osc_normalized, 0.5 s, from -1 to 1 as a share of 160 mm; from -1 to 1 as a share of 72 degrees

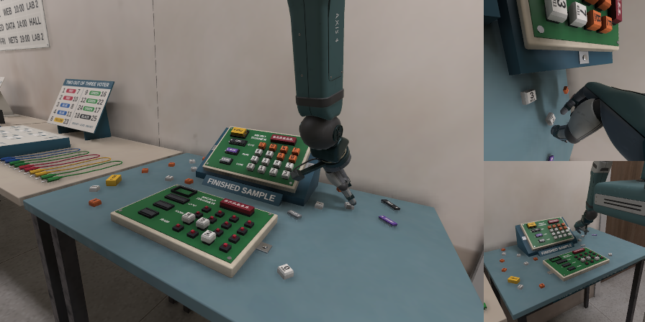R 675 -199 32, 22 -54 -81, 94 35 2, 15, tips 15 26 124, 15 68 126, 6 44 74. Base. Camera 63 -249 272, 82 50 -29, 53 -85 5

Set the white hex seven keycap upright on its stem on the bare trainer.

[-0.002, 0.005, -0.080, -0.063, -0.013, 0.043, 0.68, 0.000, 0.000, 0.000, 0.000, 0.000, 0.000, 0.000, 0.000, 0.000, 0.000, 0.000, 0.000]
